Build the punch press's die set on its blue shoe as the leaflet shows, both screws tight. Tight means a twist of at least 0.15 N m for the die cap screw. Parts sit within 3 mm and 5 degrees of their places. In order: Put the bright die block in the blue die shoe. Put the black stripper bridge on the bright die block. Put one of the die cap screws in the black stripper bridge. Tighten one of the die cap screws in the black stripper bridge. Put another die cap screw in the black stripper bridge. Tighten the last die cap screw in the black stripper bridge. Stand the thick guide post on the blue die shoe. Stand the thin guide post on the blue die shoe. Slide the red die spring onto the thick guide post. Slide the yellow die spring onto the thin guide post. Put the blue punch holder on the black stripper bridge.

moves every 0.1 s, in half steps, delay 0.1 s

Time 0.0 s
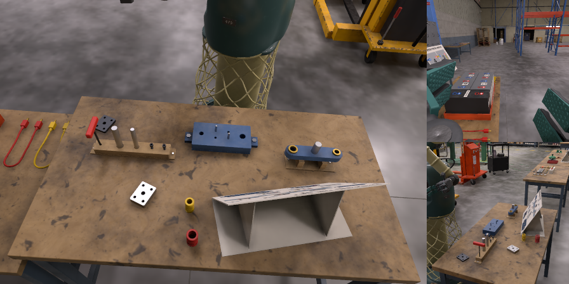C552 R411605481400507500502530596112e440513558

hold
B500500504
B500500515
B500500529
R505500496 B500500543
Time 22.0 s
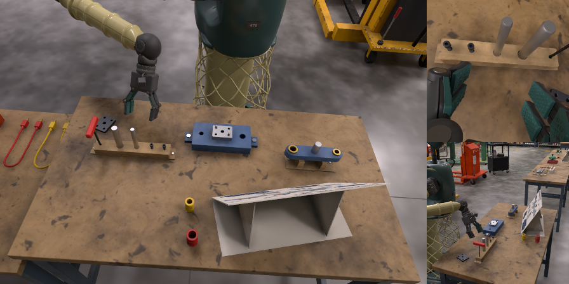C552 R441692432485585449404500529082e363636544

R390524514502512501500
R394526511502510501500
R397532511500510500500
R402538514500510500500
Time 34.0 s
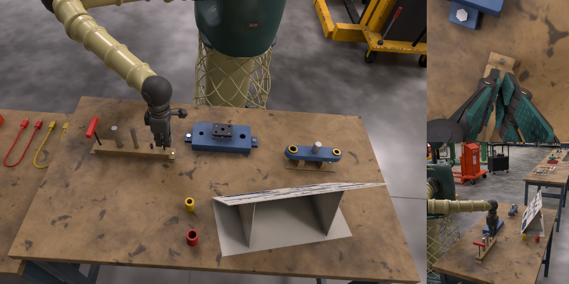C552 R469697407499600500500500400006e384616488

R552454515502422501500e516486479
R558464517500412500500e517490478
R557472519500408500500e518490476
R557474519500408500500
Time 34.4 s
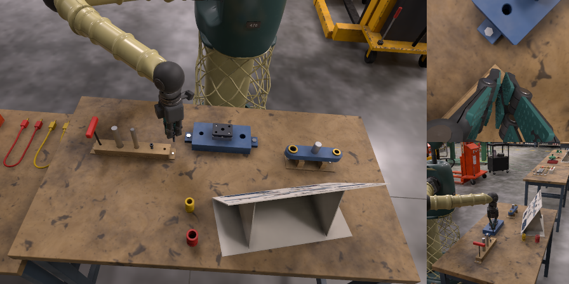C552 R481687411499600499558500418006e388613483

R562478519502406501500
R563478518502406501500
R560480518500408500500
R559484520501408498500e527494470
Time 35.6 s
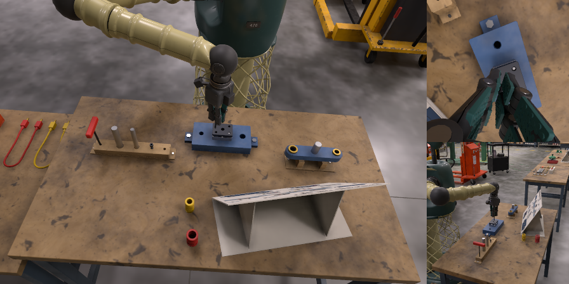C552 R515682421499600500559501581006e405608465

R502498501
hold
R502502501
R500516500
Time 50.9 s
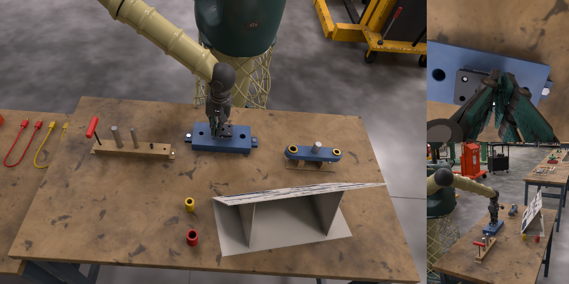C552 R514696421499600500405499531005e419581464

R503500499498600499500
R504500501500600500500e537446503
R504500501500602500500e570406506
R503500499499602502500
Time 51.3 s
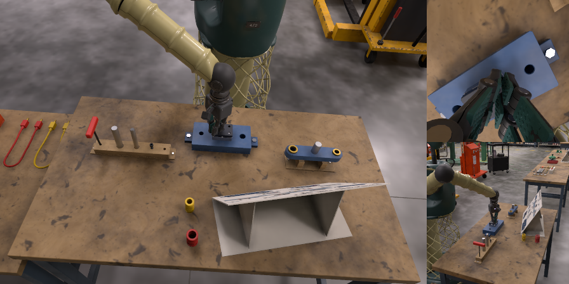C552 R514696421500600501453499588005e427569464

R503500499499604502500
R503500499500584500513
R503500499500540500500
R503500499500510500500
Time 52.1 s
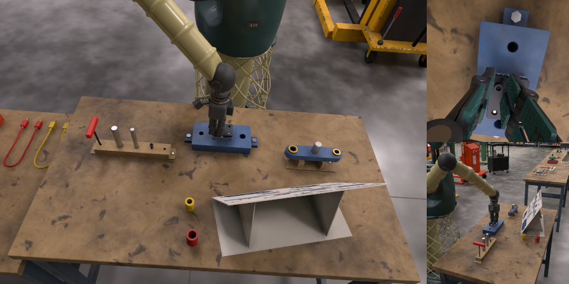C552 R515696421499600500520500598019e433562465

hold
hold
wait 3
R503500499
hold
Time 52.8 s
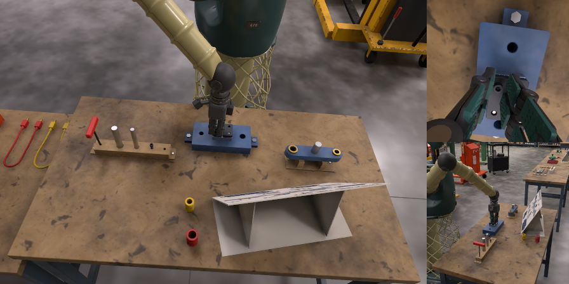C552 R515696421499600500520500598019e434562465

hold
hold
R500500500500456500500
R500500500500412500500
R500500500500398500500
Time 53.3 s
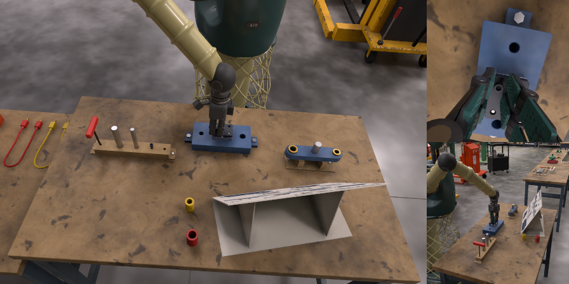C552 R515696421499600501496499600019e431565465

R500500500500396500500
R501500503500396500500
R502500501500398500500
R502500501500398500500e476534496
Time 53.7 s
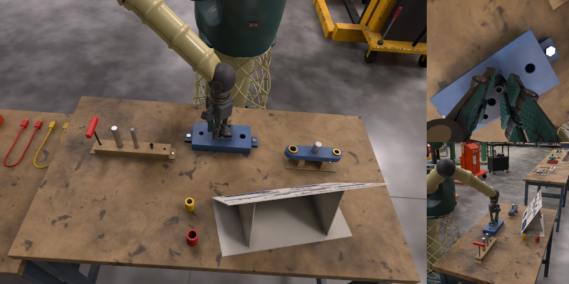C552 R515696421499600500426499567019e425572464

R500500500500396500500e471542497
R500500500500398500500
R500500500500400500500
R502500501500402500500
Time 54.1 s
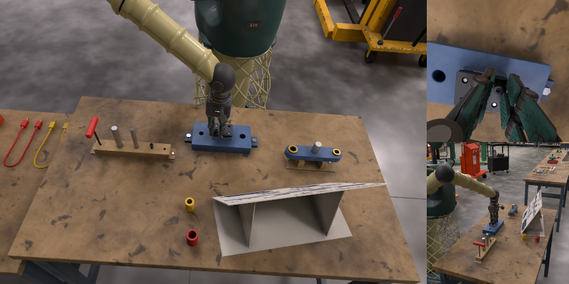C552 R515696421499600500400499495019e420579464

R502500501500400500500
R500498500500402500500
R500500500500402500500
R502500501500400500500
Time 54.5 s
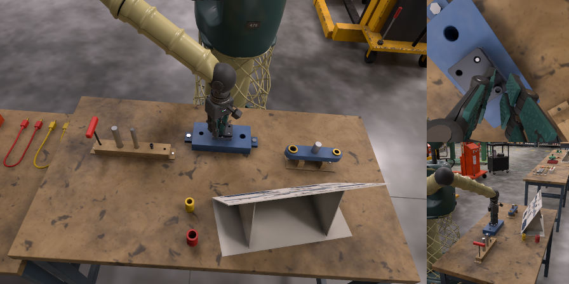C552 R515696421499600500431499428019e418583464

R502500501500400500500
R502500501500402500500e487522498
R502500501500402500500
R500500500500402500500
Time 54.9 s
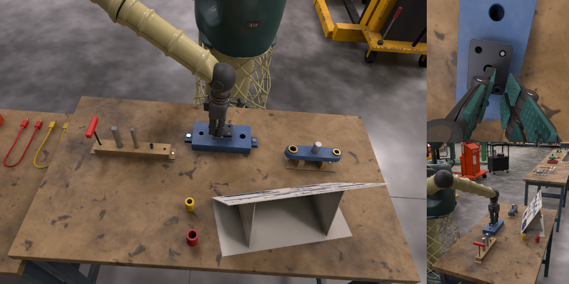C552 R515696421499600500501500400019e415587463

R500500500500402500500
R502500501500402500500
R502498501500402500500
R500498500500402500500
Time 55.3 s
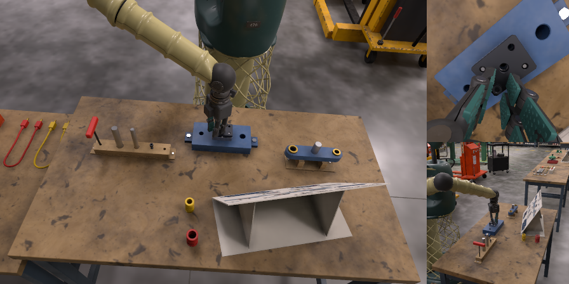C552 R515696421500600500569500428019e414589463

R500500500500400500500
R502500501499402502500e494516498
R502500501499402502500
R500500500502400501500
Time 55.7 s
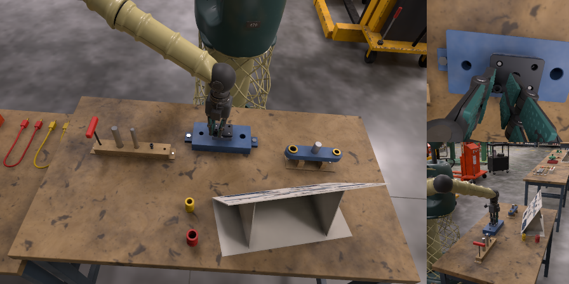C552 R515696421499600500600501495019e412592463

R500500500500400500500
R502500501500402500500
R502500501500402500500
R502500501500428500500
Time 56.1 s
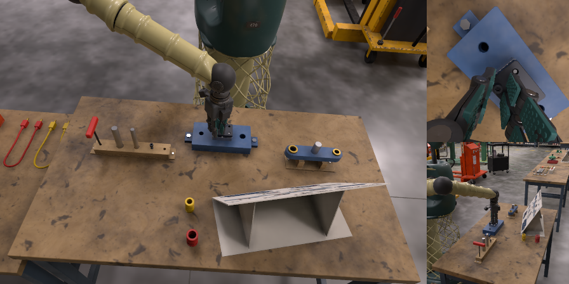C552 R515696421499600500575500566019e412594463

R500500500500468500500
hold
R500498500500500500481
hold
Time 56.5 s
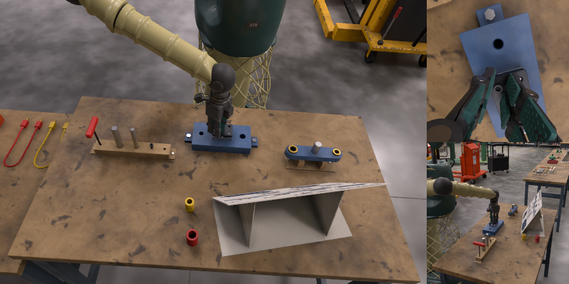C552 R515696421500600500558500582019e411595463

hold
hold
hold
hold
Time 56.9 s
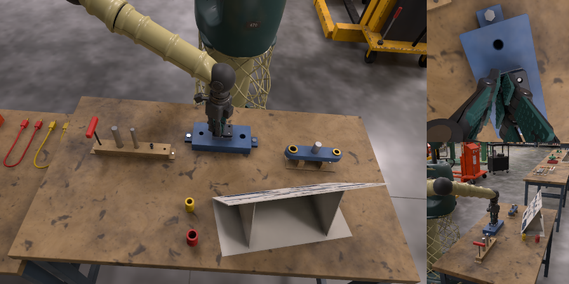C552 R515696421499600500558500582007e411595463

R503500499500544500500e500500500
R503500499500586500500
R503500499500598500500
R503500499500600500500
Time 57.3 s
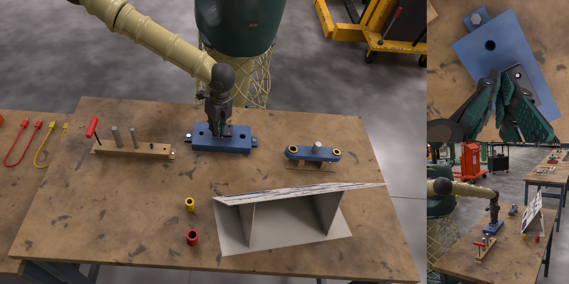C552 R514696421499600501585500552006e412593463

R503500499500600500500e506492499
R503500499500600500500
R503500499500602500500
R503500499500600500500e504488501
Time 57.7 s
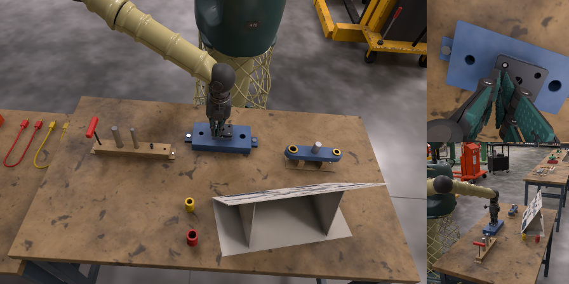C552 R514696421499600500598501478006e413591463

R503500499500600500500
R503500499500600500500
R503500499500600500500e504490501
R503500499500602500500
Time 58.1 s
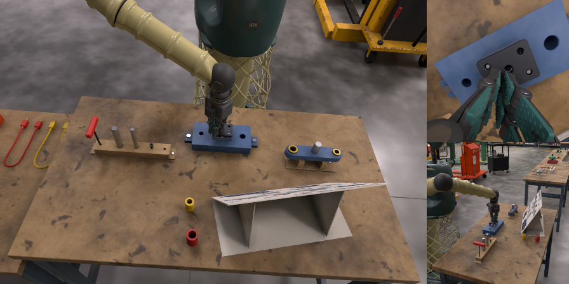C552 R514696421499600500556501417006e414588463

R503500499500600500500
R503500499500600500500
R503500499500600500500e507488500
R503500499500600500500
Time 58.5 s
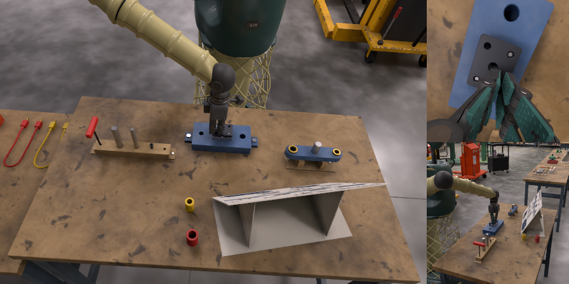C552 R514697421499600500483500401006e416585464

R503500499500600500500
R503500499500600500500e510486499
R503500499500600500500
R503500499500600500500
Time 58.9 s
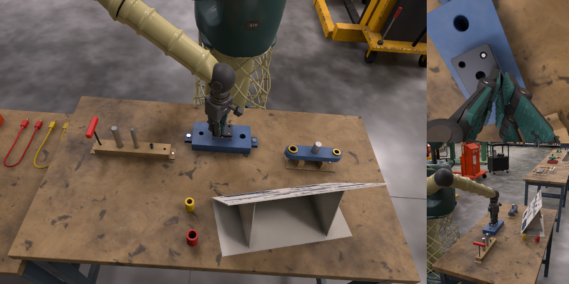C552 R514697421499600501420500440006e418582464

R503500499500600500500
R504500501500600500500e528460502
R504500501500604500500e564416504
R503500499499604502500e569414505
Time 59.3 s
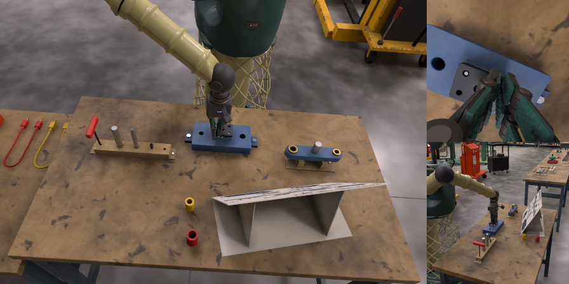C552 R514697421500600501401500512006e426571464

R503500499499604502500
R503500499500604500500
R503500499500604500500
R503500499500606500500
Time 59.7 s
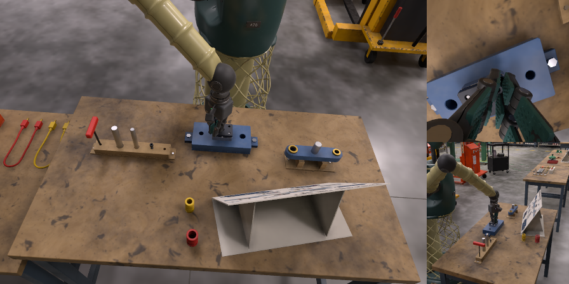C552 R514697421499600501439499580006e435561465

R503500499500606500500
R503500499500606500512
R503500499500576500500
R503498499499532502500
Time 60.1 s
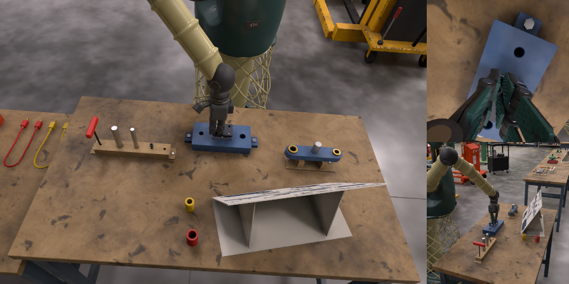C552 R515697421500600501513499599018e445552466

hold
hold
hold
hold
